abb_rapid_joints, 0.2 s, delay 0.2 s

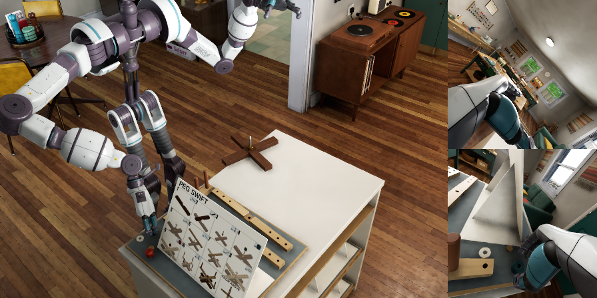R joints 101 72 -122 111 34 -57 96, 611 -473 59, 0 -1 -100, 86 -51 1, 46, tips 21 25 153, 33 91 155, 9 91 155. L joints 17 38 47 131 68 -71 79, 518 488 561, 68 -72 -12, -73 -68 -2, 119, tips 21 14 152, 30 -130 154, 6 -130 154. Torso joints 552. Base. Camera 1613 -1044 1329, -54 55 -64, 74 67 -6
T_ROB_R: MoveAbsJ [101.2,72.0,-122.4,110.8,33.7,-57.0,96.5], vmax, fine, tool0;
T_ROB_R: g_MoveTo 46.1;
T_ROB_R: Set_thumb [21.4,24.9,153.5];
T_ROB_R: Set_index [33.2,91.5,155.0];
T_ROB_R: Set_middle [9.0,91.2,154.7];
T_ROB_L: MoveAbsJ [17.1,38.5,47.3,131.1,68.5,-70.8,79.0], vmax, fine, tool0;
T_ROB_L: g_MoveTo 119.0;
T_ROB_L: Set_thumb [21.4,13.5,151.9];
T_ROB_L: Set_index [29.9,-129.6,153.6];
T_ROB_L: Set_middle [5.8,-130.1,154.5];
Set_torso [551.8];
Set_base [0.0,0.0,0.0];

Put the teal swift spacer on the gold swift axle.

T_ROB_R: MoveAbsJ [98.7,70.9,-122.2,109.3,31.7,-55.9,98.5], vmax, fine, tool0;
T_ROB_R: g_MoveTo 46.2;
T_ROB_R: Set_thumb [21.2,24.4,153.8];
T_ROB_R: Set_middle [8.9,91.2,154.6];
Set_base [0.0,-0.1,0.0];
